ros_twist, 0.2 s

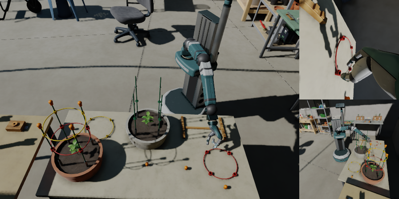R 336 758 697, 57 23 -79, -33 94 4, 17, tips 15 24 124, 16 69 125, 7 44 75. Base. Camera 1055 1278 1911, -31 -63 -71, -90 43 2

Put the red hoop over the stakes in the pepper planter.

twist: {linear: {x: 0.057, y: 0.032, z: -0.080}, angular: {x: 0.00, y: -0.01, z: -0.09}}
gripper: {position: 0.017}
thumb: {thumb_x: 0.000, thumb_y: 0.000, thumb_z: 0.000}
index: {index_x: 0.000, index_y: 0.000, index_z: 0.000}
middle: {middle_x: 0.000, middle_y: 0.000, middle_z: 0.000}
cmd_vel: {linear: {x: 0.000, y: 0.000}, angular: {z: 0.00}}
